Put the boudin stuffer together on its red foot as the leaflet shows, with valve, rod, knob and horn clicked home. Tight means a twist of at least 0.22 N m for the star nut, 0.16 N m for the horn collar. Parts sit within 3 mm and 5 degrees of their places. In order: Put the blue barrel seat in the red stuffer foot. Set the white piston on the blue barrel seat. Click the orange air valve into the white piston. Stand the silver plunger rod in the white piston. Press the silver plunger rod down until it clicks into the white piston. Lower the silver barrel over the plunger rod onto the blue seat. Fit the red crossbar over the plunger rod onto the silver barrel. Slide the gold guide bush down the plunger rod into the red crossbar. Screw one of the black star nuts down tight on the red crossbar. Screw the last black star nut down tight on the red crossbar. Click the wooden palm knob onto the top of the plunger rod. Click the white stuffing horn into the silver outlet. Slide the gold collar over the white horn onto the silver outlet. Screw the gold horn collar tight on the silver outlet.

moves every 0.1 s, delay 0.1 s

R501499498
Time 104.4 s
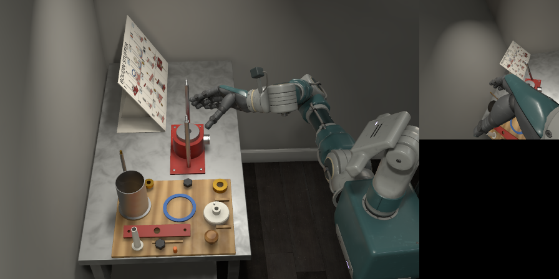C548 R492734483415538464467513593096t515488623i521606624m504606625r487607622l472604602e574764531

Rm500498500
R501499499i498500500m500481499r500489501l500498501
Ri496500500m500456485r500458494l502476507
Ri495500500m502446462r502437467l506446496
Rm502461457r503451448l507440468
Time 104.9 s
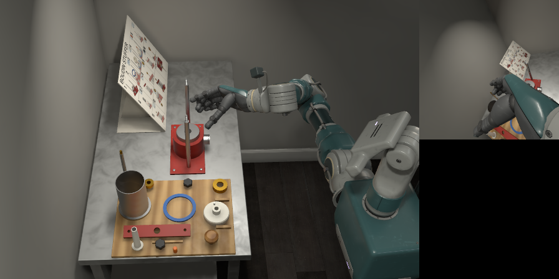C548 R492734483415538464467513593080t515488623i517606624m504560608r488560612l474575609e574764531

Ri498500500m502484470r502479458l505464455
Rl501490466
Rm500499494
Rm500500496r500500498l500502495
Rr500500498l500501497 B498497500
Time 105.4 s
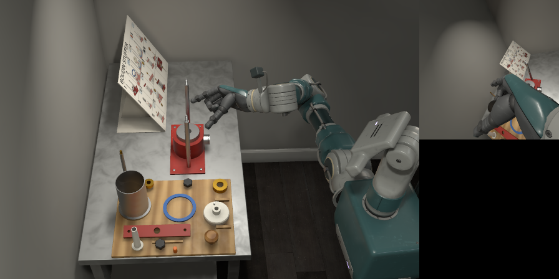C548 R492734483415538464467513593072t515488623i515606624m506544576r490539570l478539562e574764531

Rr500500498l501500498 B492490500
Rr500500498 B485479499
B477469499
B472462499
Rr500501499 B468458499
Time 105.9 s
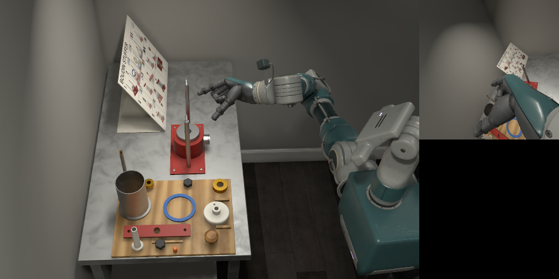C548 R500734496415538464467513593072t515488623i515606624m506544575r490539567l479539560e581765543

B468457499
B469458499
B472462499
B476468499
B483477499
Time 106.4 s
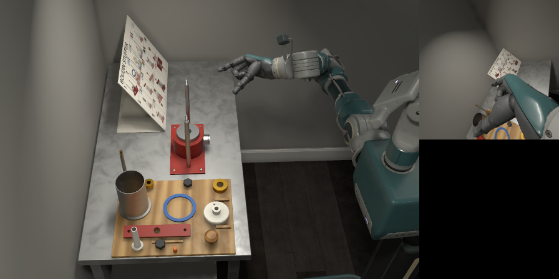C548 R514734519415538465467513594072t515488623i515606624m506544575r490540567l479539560e595764566

B491488500
B499495500
B505493500
B510484500
B515473500
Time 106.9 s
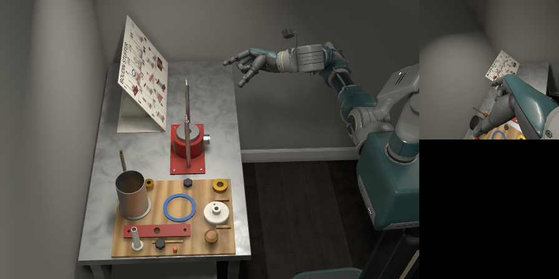C548 R514733523415539465467512594072t515488623i515606624m506544575r490540567l479539560e595764572

B520464499
B523458499
B524456500
B524456500
B524457499
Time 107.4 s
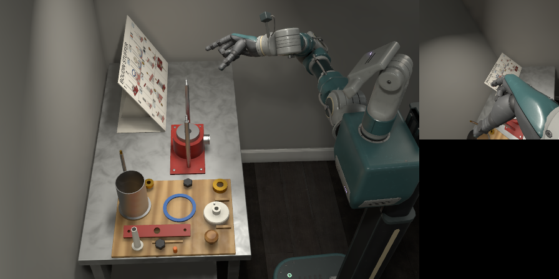C548 R500734545415538465467513594072t515488623i515606624m506544575r490540567l479539560e582764592

B522461499
B519467500
B514474500
B509483500
B504493500
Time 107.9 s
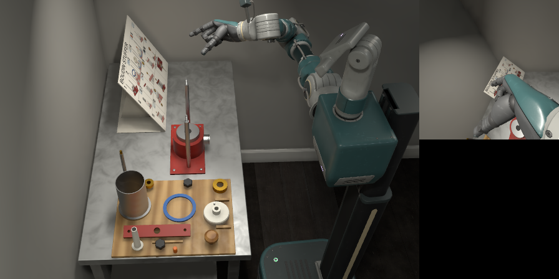C548 R489734561415539465468513594072t515488623i515606624m506544575r490540567l479539560e571763608

hold
hold
hold
hold
hold
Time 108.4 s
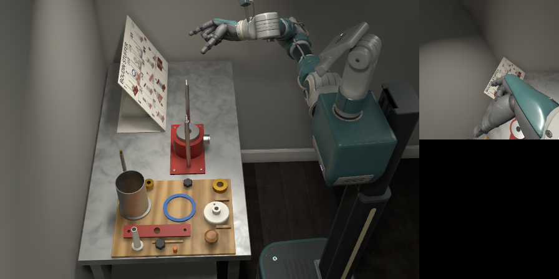C548 R489734560415539465468513594072t515488623i515606624m506544575r490540567l479539560e571764607

hold
hold
hold
R499508490496497498500t500505501i500496501
R496517481492493495500t500510502i500490502
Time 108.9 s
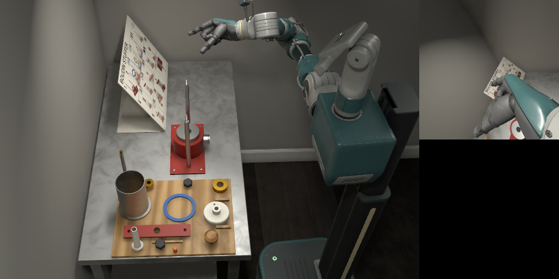C548 R489735559415539463466515593070t515489623i515604624m506544575r490540567l479539560e571764608

R495526471487489492500t500512501i500488501
R496531464483487490500t500511499i500487495
R499534459481487488500t500510494i500489491
R503534457479487487500t499511488i500488484
R507531456477488486500t501511484i501489487
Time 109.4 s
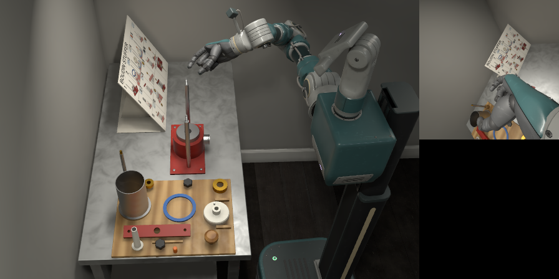C548 R488751540434537435455549574039t515509619i515582615m506544575r490540567l479539560e570768607

R510529455475488484500t501510488i501490493
R513527454472489482500t501512493i501490498
R516524453470490481500t501510498i501494500e500518495
R519519453469491478500t501503499i501495499e498519495
R521514454468493476500i500497500e496523493
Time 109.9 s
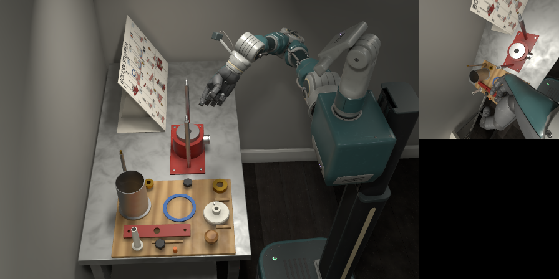C548 R496764516457515411469590530017t517524607i517568608m506544575r490540567l479539560e569774605

R520508456467494475500t500499500i500498500
R519503460467496474500t500503500
R517498465468497472500t500504500
R514495469469498471500t500502499i501497499r500500499
R510492474469500471500t500506498i501492497m500500497r500500497l500500498
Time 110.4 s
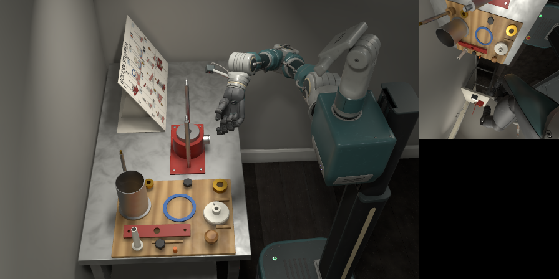C548 R505764496461480410517595472014t517526606i518566608m506544574r490540566l479539560e566789599

R507491478470501470500t500501500i500499500m500500499r500500499l500501500
R503491482472502469500i499503501m500500501r500500501
R498491485473503469500r500500501l500500501
R494493488474504468500
R491495491474504468500
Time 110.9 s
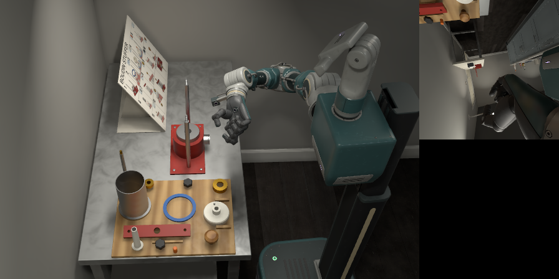C548 R504760489440466428556546431013t517527606i517566608m506544574r490540566l479539560e567803591

R487498493475505467500
R483502495476506466500
R480507497477506466500
R478511498478507466500
R477516498480507465500
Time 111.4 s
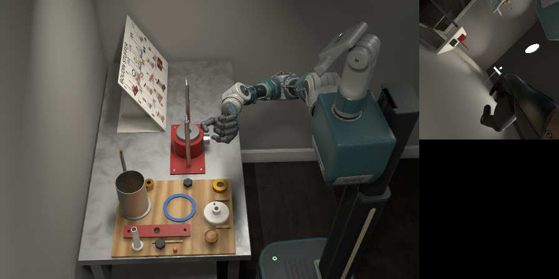C548 R493763488416485448555475420013t517527606i517566608m506544574r490540566l479539560e568807588

R477521498481508464500
R477528497481509463500
R477533497482510463500
R479539498485511463500
R482545498487511463500
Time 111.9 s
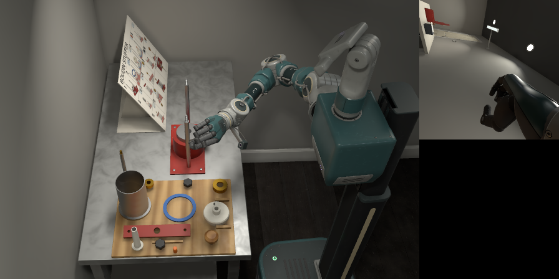C548 R480780488413529460507427432013t517527606i517566608m506544574r490540566l479539560e558791596

R486549497489511464500
R489550495491512465500
R493551495494512466500
R498552495497512467500
R502551497499512468500
